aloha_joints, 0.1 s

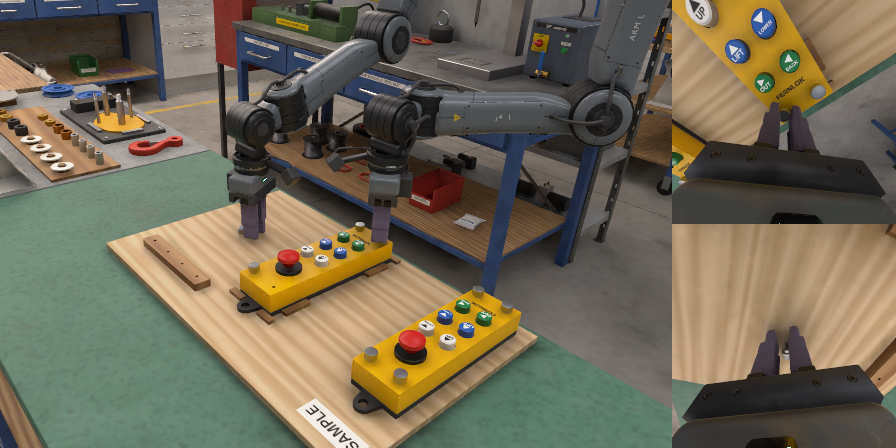R joints 25 -9 -14 50 4 -77 63, 537 -91 30, -1 1 -100, 77 64 0, 18. L joints 1 2 -37 92 53 -92 127, 374 91 76, 0 0 -100, -60 -80 0, 16. Torso joints 651. Base. Camera 911 820 565, -46 -75 -47, -87 50 5
[0.014, 0.033, -0.640, 1.606, 0.918, -1.612, 2.220, 0.17, 0.437, -0.153, -0.240, 0.871, 0.075, -1.336, 1.091, 0.19, 0.651, 0.000, 0.000, 0.000]

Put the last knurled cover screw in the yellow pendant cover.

[-0.023, 0.037, -0.585, 1.635, 0.683, -1.599, 1.891, 0.00, 0.439, -0.154, -0.240, 0.868, 0.076, -1.334, 1.092, 0.00, 0.651, 0.000, 0.000, 0.000]
